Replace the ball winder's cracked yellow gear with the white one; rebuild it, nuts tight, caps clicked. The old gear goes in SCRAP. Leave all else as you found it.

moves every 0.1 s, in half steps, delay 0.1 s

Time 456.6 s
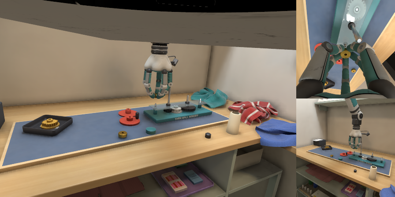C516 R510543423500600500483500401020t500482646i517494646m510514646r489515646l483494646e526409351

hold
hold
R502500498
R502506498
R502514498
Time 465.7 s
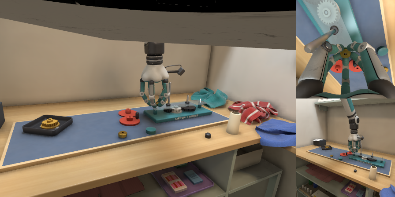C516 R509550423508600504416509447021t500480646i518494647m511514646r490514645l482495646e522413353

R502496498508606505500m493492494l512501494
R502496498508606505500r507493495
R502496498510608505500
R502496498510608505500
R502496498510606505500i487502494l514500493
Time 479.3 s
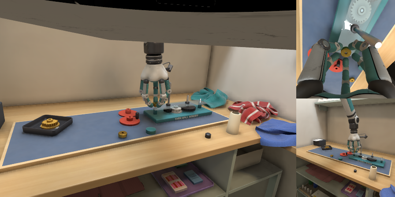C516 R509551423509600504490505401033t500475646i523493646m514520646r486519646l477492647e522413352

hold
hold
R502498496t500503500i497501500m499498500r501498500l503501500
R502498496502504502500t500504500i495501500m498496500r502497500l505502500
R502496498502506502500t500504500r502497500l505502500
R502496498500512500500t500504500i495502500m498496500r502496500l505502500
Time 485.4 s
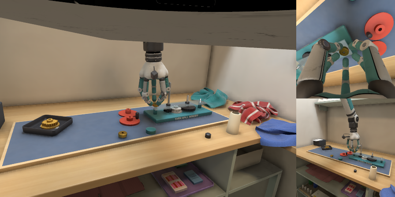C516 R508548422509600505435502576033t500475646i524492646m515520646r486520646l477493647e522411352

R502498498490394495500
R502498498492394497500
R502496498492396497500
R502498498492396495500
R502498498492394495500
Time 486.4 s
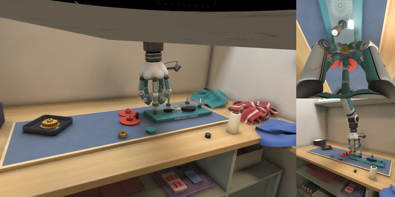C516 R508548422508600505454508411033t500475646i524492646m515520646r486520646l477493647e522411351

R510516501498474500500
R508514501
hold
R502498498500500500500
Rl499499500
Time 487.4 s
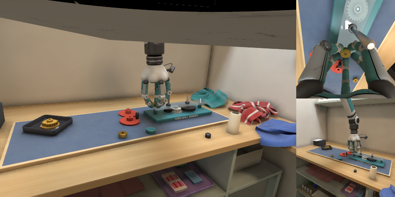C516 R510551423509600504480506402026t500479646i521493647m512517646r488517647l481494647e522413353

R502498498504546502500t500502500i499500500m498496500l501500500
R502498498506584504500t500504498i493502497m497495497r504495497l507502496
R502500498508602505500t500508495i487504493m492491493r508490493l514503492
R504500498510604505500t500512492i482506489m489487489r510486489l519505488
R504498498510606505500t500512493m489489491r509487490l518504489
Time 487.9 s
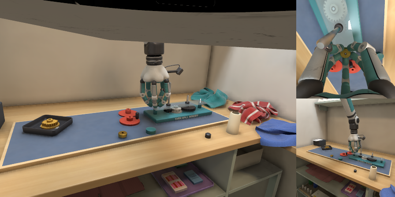C516 R509551423509600504427509432020t500480646i518494646m511514646r490513646l482495646e522413353

R502496498508606505500i485504491m490489492r510488491
R504496498508606505500m490490493r509490492l518503490
R504496498510606505500m491490493r510489492
R504496496510606505500
R502496496508606505500
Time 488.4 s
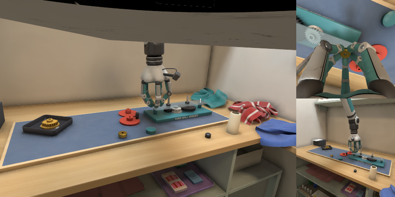C516 R509551423509600505403507523020t500481645i517495645m510514645r489513646l482495646e522413353

R502496496508606505500i486502493r511488491l520502489
R502496496510606505500
R502496496510606505500
R502496496508606505500t500510495i486501493m491489492r512487490l520502488
R502496496508604505500
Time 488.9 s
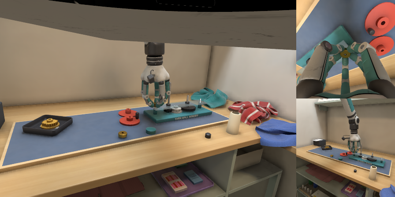C516 R510551423508600505465498594020t500482645i517496645m510515645r489514646l482495647e522413353

R502496496508604503500
R502496496508606503500
R500496496510606503500
R500496496510606505500i486500493r512487489
R500496496510606505500
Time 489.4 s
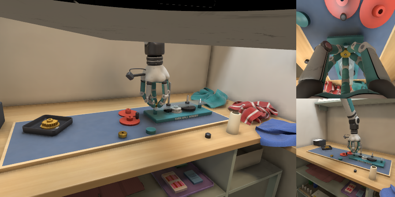C516 R510551423509600504557492581020t500482645i518496645m510515646r489514646l482496646e522414353

R500496496510606503500
R500496496510604503500
R500496496510604505500i484500493m488488491l519500490
R500496498510606505500
R500496498508606503500
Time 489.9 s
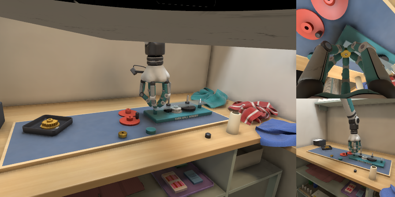C516 R510551423508600505600492497020t500482645i519495646m511515646r491514646l483496645e523413353

R500496498508606503500
R500496498510606505500
R500496498510598503500
R500496500506562502500i483503491m485490490r508487492l518498491
hold
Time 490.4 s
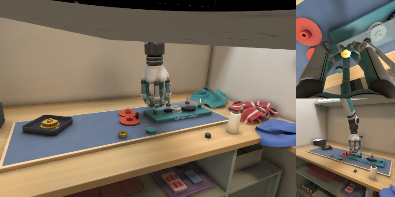C516 R510551422509600505559499419020t500481645i519492647m513514646r493514645l483497645e522413353

R502496500500504500500i483505490r506487492l518496491
hold
Rt500508496i487505493m495490494r504490494l514497493
R502494502500498500500t500503499i495502498m500496499r501497498l505499498
R502492500t500499500i500499500m502500500r500501500l500501500
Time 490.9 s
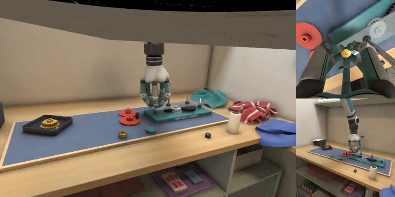C516 R509551422509600504555499417019t500481646i519492647m506516645r493514645l484496645e522413353

R498486498500498500500m502500500r500501500l499500500
R496476496i500500499m501500500r500501500
R496460496t500499500i500500499m501500500r499500500l499499500
R498448496t500496500i503500500m503502500r496503500l495498500
R500450496m504503501r495504501l495497501
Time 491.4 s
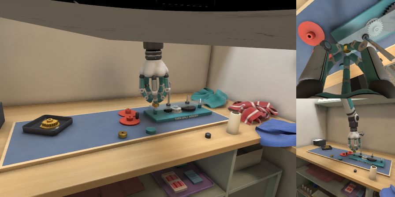C516 R508545422509600505556499417023t500479646i520491646m508518645r492516645l482496646e522410351

R502462496t500497501i503501500m505502501r495504501l495497501
R504480498r496502501
hold
R504498498l499499500
R502498498m501501500
R502496496500494500500t500498500i501500500m502502500r498502500l498499500
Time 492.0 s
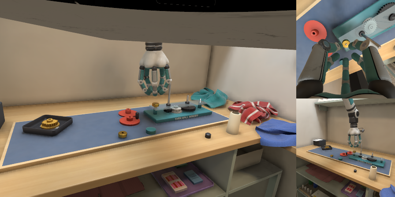C516 R508538422509600504556499417032t500475647i524492647m514520646r486520646l477493646e523405348

R499488492498470500500t500495500i505499500m504504500r496505500l495498500
R495476486496440500500t500492500i508497500m505507500r495507500l492497500
R491472481492414499500t500490500i510497500m506508500r494509500l490497500
R486474473492400497500t500489500i511496500m507509500r493509500l489496500
R482484467492396499500t500489500i511496500m507509500r493509500l489496500
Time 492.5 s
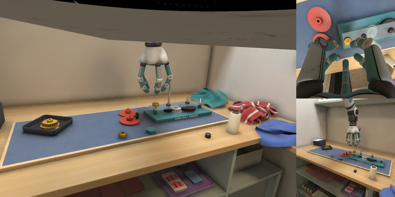C516 R507535420508600504584496446049t500467647i531490647m519526646r481526646l469490646e523401346

R482494463492394499500t500491500i510497500m506508500r494508500l491497500
R482502463492392499500i506498500l494498500
R482506463492392499500
R480508463492394499500
R480508465492394499500
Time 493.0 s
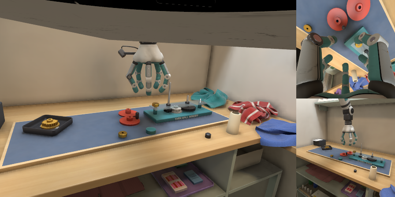C516 R501534411506600504591493540074t500455647i543486647m527536646r473536646l457486646e520397342

R482510465494394498500
R482510463494394500500
R482510463494394500500
R482510463494392500500
R482510463494392500500
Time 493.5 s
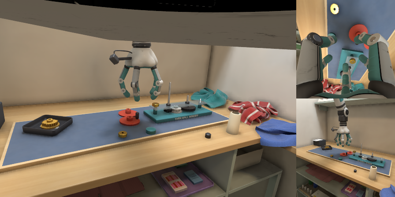C516 R496537401504600502517497598075t500455647i543486647m527537646r473537646l457486646e517395339

R482510463496394500500
R482510463496394500500
R482510463496394500500
R482510463496394500500
R482510465498392502500
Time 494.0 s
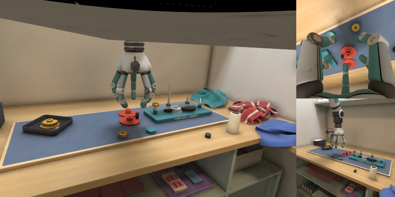C516 R490540392502600501427501568075t500455647i543486647m527537646r473537646l457486646e514394337

R482510465498392502500
R482510463498396502500
R482510467498406502500
R488508473498424500500
R495504484500456500500
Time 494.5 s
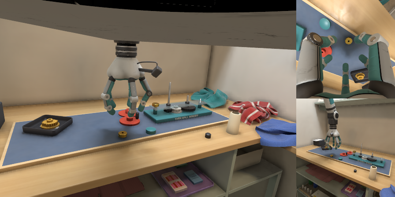C516 R484543383500600500402500480075t500455647i543486647m527537646r473537646l457486646e510394335

hold
hold
R502496498500500500500
R502500498t500502500i498501500m499499500r501499500l501501500
R502514498t500506500i495502500m497496500r503496500l505502500
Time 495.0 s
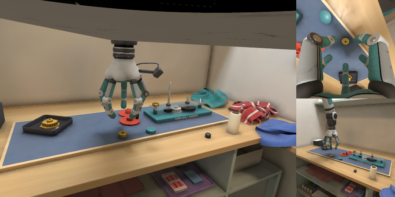C516 R483544381500600500408500461075t500455647i543486647m527537646r473537646l457486646e509394335

R502534500t500509500i492503500m495494500r505494500l508503500
R502560500t500510500i490503500m494492500r506492500l510503500
R502578500t500510500i489503500m493491500r507491500l511503500
R504568498t500511500i489503500m493491500r507491500l511503500
R502546498t500511500i489504500m493491500r507491500l511504500
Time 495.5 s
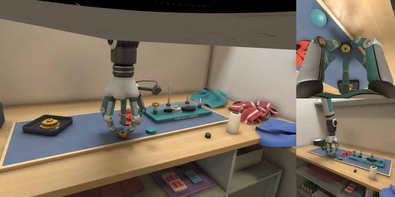C516 R483558381500600500408500461050t500468647i531490647m519527647r480527646l469490647e506403340

R502520498t500511500i489504500m493490500r507491500l511504500
R502504498t500511500i489504500m493490500r507490500l511504500
Rt500511500i488504500m493490500r507490500l512504500
Rt500506500i494502500r506490500
R502496498t500504497i494502496m497495496r503495496l505501496
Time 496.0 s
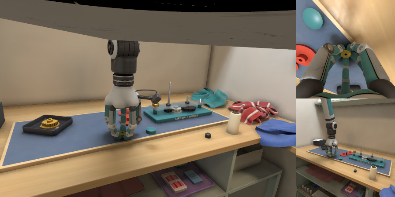C516 R483563381500600500408500461022t500483648i518494649m511516649r488516649l482494649e505408343

R502484498t500509493i487504491m492489491r507490491l512503491
R504466500500498500500t500514491i481506487m489484487r512485487l518505487
R517442511500492500500i481506488m489485489
R534426524500486500500
R553426543500482500500
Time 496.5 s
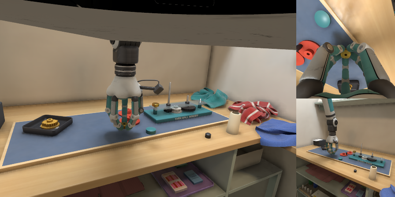C516 R486554383500600500410500457020t500483647i517494647m511515646r488515647l482495646e507403340

R566436556500478500500
R574444561500478500500
R574444563500478500500
R574444563500478500500
R576446563500478500500
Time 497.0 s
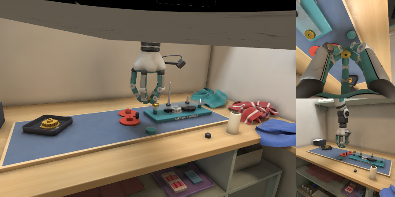C516 R503538399500600500420500440020t500483647i517494647m511515646r488515647l482495646e521394340

R576448563500480500500
R576446563500480500500r513486489l518504490
R576446563500478498500
R574452561500478498500
R570474558500480500500
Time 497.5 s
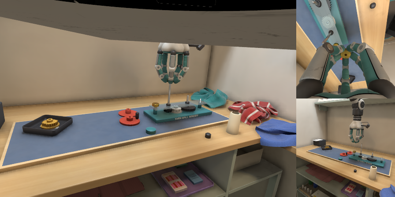C516 R523524416500600500433500425020t500483647i517494647m511515646r489515646l483495646e533392341

R568498556502482500500
R570522558502482500500
R574534563502480500500
R578542565500480500500
R580542565500480500500
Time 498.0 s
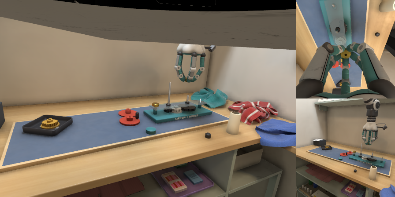C516 R542527433500600500448500414020t500483647i517494647m511515646r489515646l483495646e542402349

R578538563502480500500
R572534560502480498500i482507489r514487489l518503490
R555540545502482498500
R536550530502486500500
R517548513502490500500
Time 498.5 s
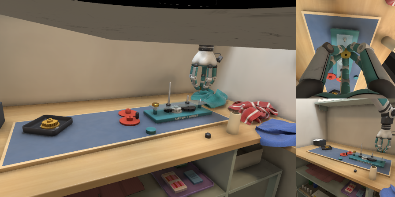C516 R560539448500600499464499407020t500483647i517494647m511515646r489515646l483495646e551424359

R506538502
R502520498
R500506498
hold
hold
hold
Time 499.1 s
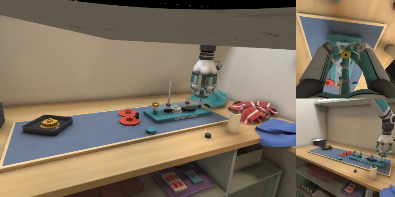C516 R561546449500600500467500406020t500483647i517494647m511515646r489515646l483495646e552432361

hold
R500502498
R500508498
R500516498
R500520498
R500516496
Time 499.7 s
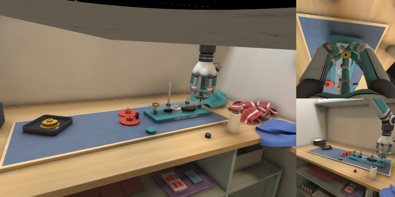C516 R561549450500600500467500406020t500483647i517494647m511515646r489515646l483495646e552434361

hold
hold
Rm488486490r514488490l517502491
R500496496500510500500t500512494i483506490m489487491r513489491l516502492
R500496496500548500500t500511494i484506490m490488491l515502492
R500496496500586502500i485506491r512490492l514502493
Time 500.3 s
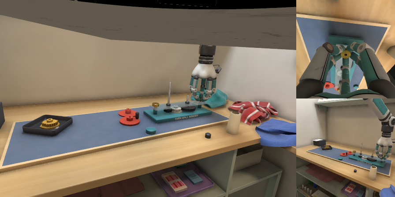C516 R561550450500600500464500407020t500483647i517494647m511515647r489515646l482494646e552435362

R500496496500604502500m490489492
R500496496500606500500t500511494r511490492l514501493
R500496496500608500500
R500496498500608500500
R500496498500608502500
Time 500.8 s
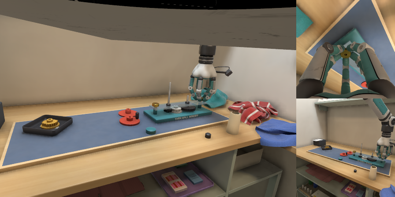C516 R561550449500600500405500469020t500483647i517494647m511515646r489516646l482494647e552435362

R500496498500608502500
R500496498500608500500
R500496498500608500500
R500496498500608500500
R500496498500608500500
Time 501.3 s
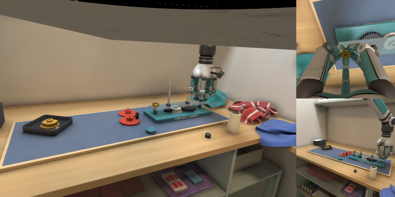C516 R561550449500600500422500563020t500483647i518494647m511515646r489516646l482494647e552435362

R500496498500608500500
R500496498502606500500
R500496498502606500500
R500496500500608502500
R502496500500608502500
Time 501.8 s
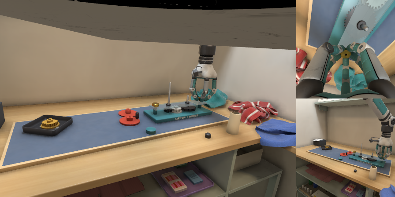C516 R561550449500600500510500599020t500483647i518494647m511515646r489516646l482494647e552435362

R502496498500608500500
R502496498500608500500
R502496498500608500500
R502496498500608500500
R502496498500608500500
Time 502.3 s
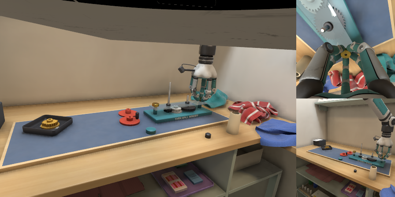C516 R561550449500600500589501545020t500483647i518494647m511515646r489516646l482494647e552435362

R502496498502606500500
R502496498500606500500
R502496498500608500500t500510495i486506492m490490493
R502498498500608500500
R502496496500608500500
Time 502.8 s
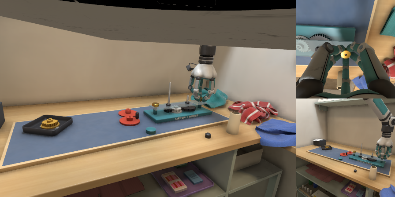C516 R561550449499600500587501450020t500483647i518494647m511515646r489516646l482494647e552435362

R502496496500608500500
R502498496500606500500r510490492l513502493
R502496496500580500500
R502496496500538500500
hold
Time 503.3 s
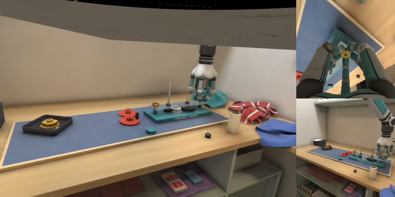C516 R561550450500600501513501401020t500483647i518494647m511515647r489516646l482494647e552435362

hold
R500498496498498500500t500507496i490504494m493493495r508493495l509502495
R500498496498496500500t500502499i497501499m498498499r502498499l503501499
R500496496500494500500t500499500i501500500m500501500r500501500l499500500
R502498496500486500500r500501500
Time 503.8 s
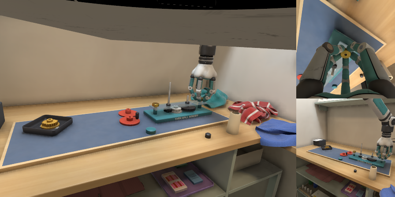C516 R561550450500600500510500400021t500482647i518494647m511515647r489516647l482494647e552435362

R502498496500452500500m500501500l499500500
R500498498500416500500t500500499i501500500m501501500r500501500l499500500
R500498498500396500500t500497499i503499499m502503499r498503499l497499499
R500498496500392500500t500494499i505498499m504504499r497504499l495498499
R502498498500392500500m503503500r497503500l497499500
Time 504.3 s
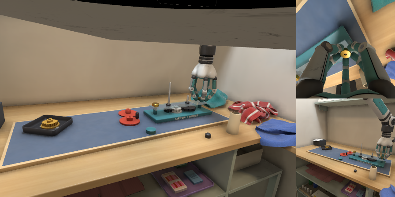C516 R561550449500600500560500420026t500479647i520494647m512518647r488518647l480493647e552435362

R502498498500392500500t500497500r499501500
R500498498500394500500
R500498498500394500500t500501500
R500498498500392500500
R502498498500392500500
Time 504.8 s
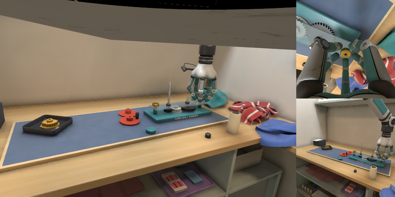C516 R561550449500600500600500506034t500474646i524492646m515520647r485520646l476492647e552435362

R502496498500392500500
R502498498500392500500
R500498498500394500500
R500498498500394500500
R500498498500392500500
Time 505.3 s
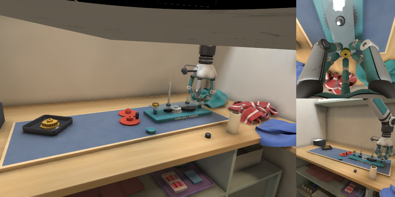C516 R561550449500600500549500587034t500475646i524492646m515520647r485520646l476492647e552435362

R500498496500392500500
R502498496500392500500
R502496498500392500500
R502498498500394500500
R500498498500394500500
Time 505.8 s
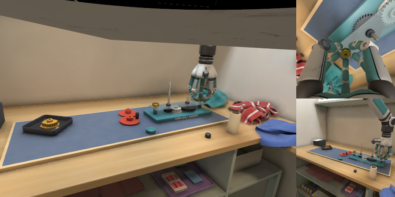C516 R561550449500600500454500589034t500475646i524492646m515520647r485520646l476492647e552435362

R500498498500392500500
R500498498500392500500
R500498498500392500500
R502498498500392500500
R502498498502394500500
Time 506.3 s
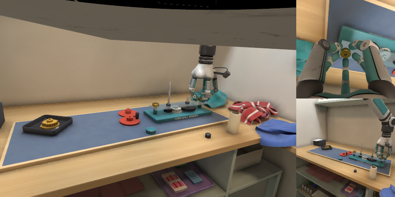C516 R561550449500600500400500510034t500475646i524492646m515520647r485520646l476492647e552435362

R502498498502394500500
R500496498500394500500
R500498498500424500500
R500498498500466500500
hold
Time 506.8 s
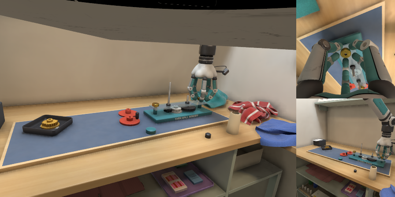C516 R561550449500600500431500428034t500475646i524492646m515520647r485520646l476492647e552435362

hold
R502498496500504500500m500499500l501500500
R502498496500512500500t500504500i497501500m498497500r502497500l504501500
R502498498500546500500t500507500i494502500m495494500r504494500l507502500
R500498498500584500500t500510500i491503500m494492500r506492500l510503500
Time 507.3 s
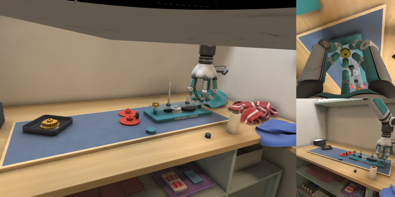C516 R561550449500600500431500428032t500476646i524492646m514520647r486520646l478493647e552435362

R500498498500604500500t500505500i491503500m497496500r503496500l506502500
R500498496500608500500t500499500i495501500m500500499r500500499l500500499
R500500496500608500500t500505497i496501497m495494496r503495497l507502496
R500500498500608500500t500509495i492503494m492490493r506490494l512504493
R500498498500608500500t500513494i488505492m490487492r509486492l517505491
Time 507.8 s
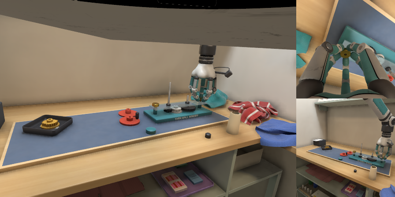C516 R561550449500600500400500509024t500480647i517494647m512516647r489517647l481494648e552435362

R502498498500606500500r508487492
R502496498500606500500r507487493
R500496498500608500500t500511494i488506493r506486493
R500498498500608500500m490488492
R502498498500608500500
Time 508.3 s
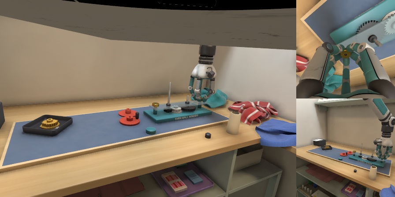C516 R561550449500600500453500588021t500482647i517494646m512515647r491516646l483495647e552435362

R502496498500608500500
R502498498500608500500
R502498498502608500500r505485492l515504492
R502496498502608500500
R502496498500606502500
